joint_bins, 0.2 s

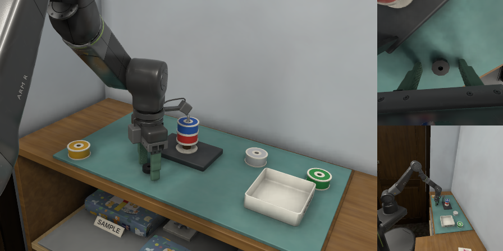R joints 40 51 80 0 50 -131, 436 -400 803, 0 0 -100, -100 -3 0, 67. Torso joints 407. Base. Camera -321 -124 1311, 80 -40 -44, -42 -91 5

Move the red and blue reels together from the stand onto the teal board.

128 123 129 127 130 128 156 128 128 128 128
